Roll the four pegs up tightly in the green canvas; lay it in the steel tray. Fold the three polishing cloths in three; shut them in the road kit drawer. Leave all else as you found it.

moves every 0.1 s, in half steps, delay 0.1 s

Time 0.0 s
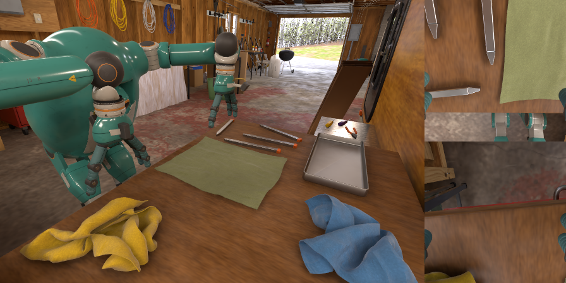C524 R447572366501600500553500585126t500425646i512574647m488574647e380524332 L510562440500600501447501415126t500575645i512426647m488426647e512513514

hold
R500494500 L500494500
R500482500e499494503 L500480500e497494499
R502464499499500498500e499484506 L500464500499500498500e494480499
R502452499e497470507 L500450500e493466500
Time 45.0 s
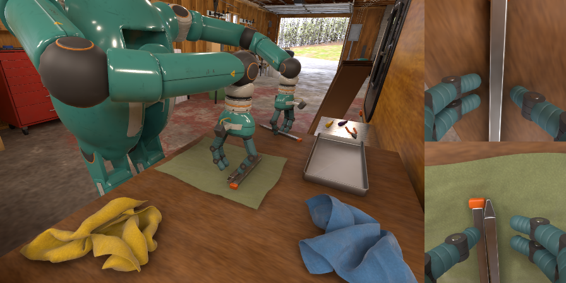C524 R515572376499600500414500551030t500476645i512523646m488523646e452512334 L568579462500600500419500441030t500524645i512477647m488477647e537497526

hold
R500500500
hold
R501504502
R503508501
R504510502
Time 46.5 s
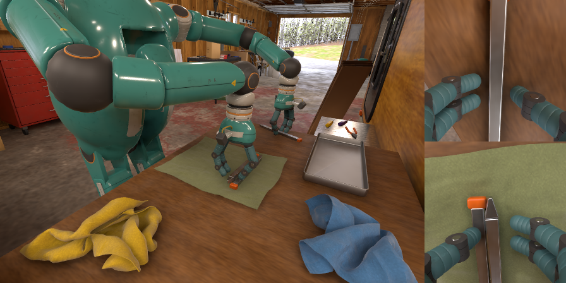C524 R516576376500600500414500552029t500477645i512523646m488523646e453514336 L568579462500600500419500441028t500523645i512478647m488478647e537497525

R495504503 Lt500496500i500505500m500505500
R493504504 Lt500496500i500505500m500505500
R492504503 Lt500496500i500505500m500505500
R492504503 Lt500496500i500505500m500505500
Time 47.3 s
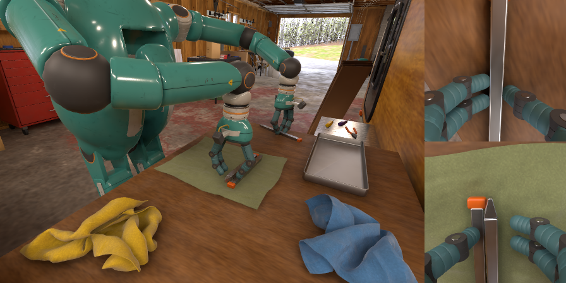C524 R514575377500600499414501552030t500476646i512523646m488523646e452515335 L568579462500600500419500441011t500516646i512487647m488487647e537497526

R500496500 Lt500484493i500511495m500509495
R499490498 Li500511495m500510495
R501484497 Lm500510496
R502484499
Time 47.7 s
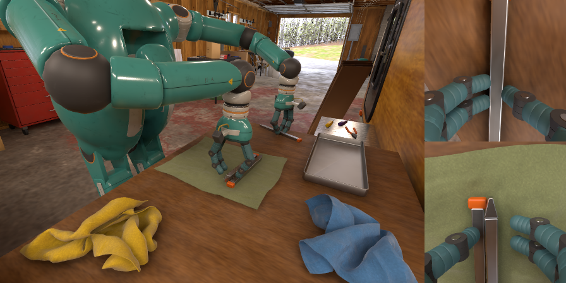C524 R514575378500600499414500552030t500476646i512523646m488523646e452514335 L568580462500600500419500441009t500514645i512488646m488488646e537497526

R503486501
R502492499
hold
hold
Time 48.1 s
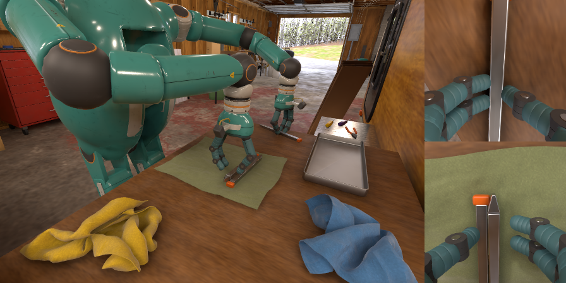C524 R514572377500600500414500552030t500476646i512523646m488523646e453513335 L568579462500600500419500441009t500514645i512488646m488488646e537497526

hold
R498504497t500502499
R496508493t500506498i500497499m500497499
R494512490t500504500i500498501m500498501
R493512488t500503499i500498500m500498500
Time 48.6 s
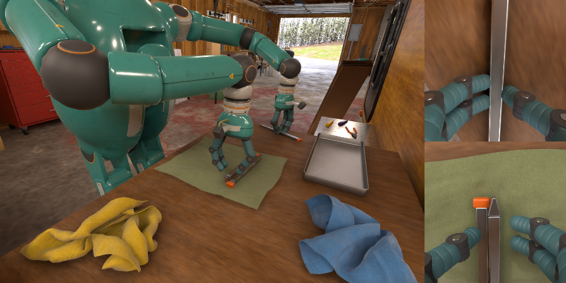C524 R514572376500600500414500552028t500478645i512522646m488522646e452513334 L568580462500600500419500441009t500514645i512488646m488488646e537497526

R492510491t500508498i500494499m500494499
R494508494502498499500t500501500i500499500m500499500
Rt500505499i500496499m500496499
R499502498500500500500t500496502i500501501m500501501
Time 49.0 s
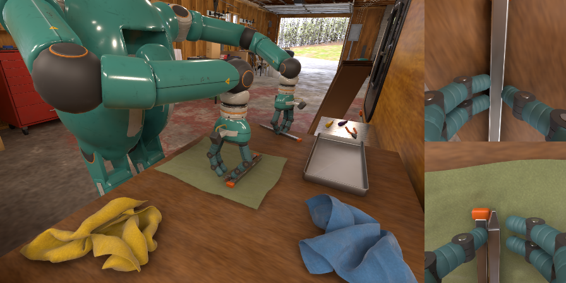C524 R512575374500600500414500551017t500484644i512518646m488518646e450514333 L568579462500600500419500441009t500514645i512488646m488488646e537497526

R500500500
hold
hold
hold
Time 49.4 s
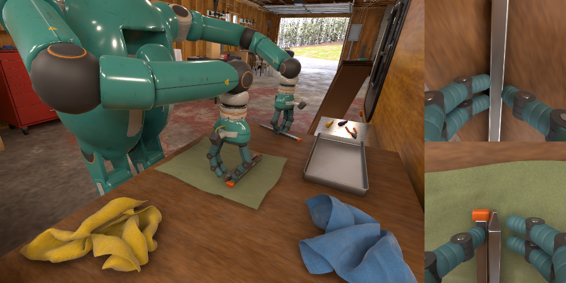C524 R512575374500600500414500551022t500480646i512519647m488519647e450514333 L568580462500600500419500441009t500514645i512488646m488488646e537497526

R500502500
hold
R500504500
R500500500
hold
Rt500499500
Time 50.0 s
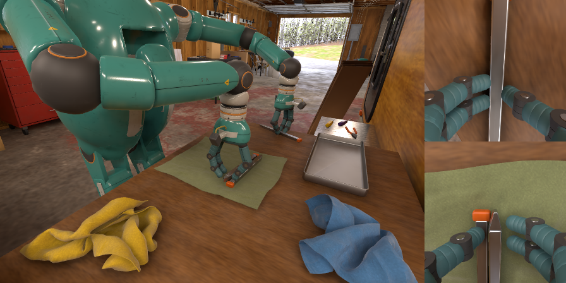C524 R512575374500600500414500551022t500480646i512519647m488519647e450514333 L568580462500600500419500441009t500514645i512488646m488488646e537497526

hold
hold
hold
hold
